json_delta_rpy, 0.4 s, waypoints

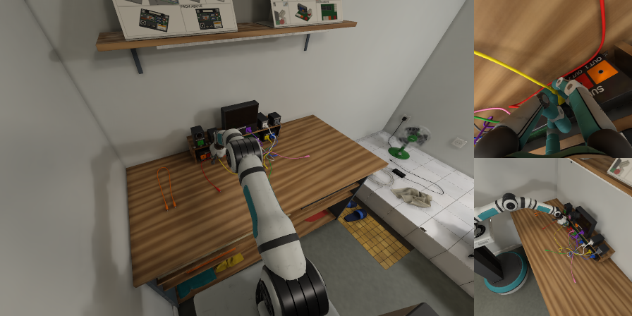R 870 -88 40, 44 -2 -90, 89 -5 44, 22, tips 0 28 98, 12 -5 149, 13 8 148, -8 11 146, -9 -3 147. Base. Camera 19 152 835, 67 -30 -68, -41 -91 0

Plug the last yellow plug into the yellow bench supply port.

{"arm": {"position": {"x": 6.3, "y": 1.3, "z": 0.2}, "rotation": {"roll": 0.4, "pitch": -0.2, "yaw": 0.0}, "grip": 0.04, "thumb": {"thumb_x": 0.0, "thumb_y": -0.1, "thumb_z": 0.1}, "index": {"index_x": -7.0, "index_y": 5.0, "index_z": -4.1}, "middle": {"middle_x": -6.9, "middle_y": -2.8, "middle_z": -2.8}, "ring": {"ring_x": 7.8, "ring_y": -3.2, "ring_z": -3.8}, "little": {"little_x": 8.8, "little_y": 7.4, "little_z": -5.9}}, "base": {"forward": 0.0, "left": -0.2, "turn_left": 0.0}}
